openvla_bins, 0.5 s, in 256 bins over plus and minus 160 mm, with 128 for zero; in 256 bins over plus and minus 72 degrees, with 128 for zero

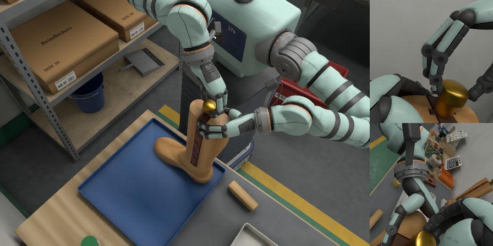R 60 -46 672, -7 54 84, 54 73 -43, 32, tips 12 18 104, 18 62 106, 3 63 105. L 60 -14 712, -73 -28 62, 63 -64 45, 50, tips 13 -8 105, 18 -70 105, 3 -71 105. Camera 934, 6 -54 -84

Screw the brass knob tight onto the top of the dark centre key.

128 128 128 127 130 131 34 131 147 122 128 115 124 128 121 126 128 128 128 128 128 128 111 128 128 128 128 128 128 128 128 128
